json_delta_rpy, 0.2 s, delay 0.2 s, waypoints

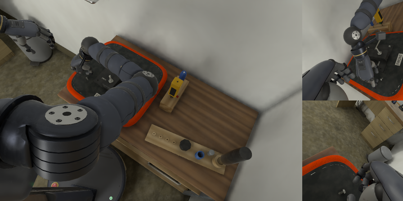R 473 17 106, -2 -15 -99, 4 99 -15, 11, tips 17 29 106, 17 66 108, 6 44 74, -10 40 66, -22 39 59. L 441 132 300, 6 -9 -99, -54 84 -10, 61, tips 15 -9 125, 21 -85 126, 4 -85 125, -12 -86 122, -27 -88 109. Base. Camera 22 -361 902, 43 3 -90, 19 -98 6

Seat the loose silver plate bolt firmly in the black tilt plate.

{"right": {"position": {"x": 0.2, "y": 1.3, "z": -3.2}, "rotation": {"roll": 1.0, "pitch": 0.6, "yaw": 9.0}, "grip": 0.13, "thumb": {"thumb_x": -0.1, "thumb_y": -0.1, "thumb_z": 0.0}, "index": {"index_x": -0.1, "index_y": -0.2, "index_z": -0.1}, "middle": {"middle_x": 0.0, "middle_y": 0.2, "middle_z": -0.5}, "ring": {"ring_x": -0.3, "ring_y": -0.7, "ring_z": -0.8}, "little": {"little_x": 0.2, "little_y": 0.0, "little_z": 0.0}}, "left": {"position": {"x": 1.0, "y": -0.5, "z": -0.1}, "rotation": {"roll": 0.0, "pitch": 0.4, "yaw": 0.7}, "thumb": {"thumb_x": 0.1, "thumb_y": 0.3, "thumb_z": 0.0}, "index": {"index_x": 0.0, "index_y": -0.8, "index_z": 0.0}, "middle": {"middle_x": 0.0, "middle_y": 0.1, "middle_z": 0.0}, "ring": {"ring_x": 0.0, "ring_y": 0.2, "ring_z": 0.0}, "little": {"little_x": 0.2, "little_y": -0.6, "little_z": -0.5}}}
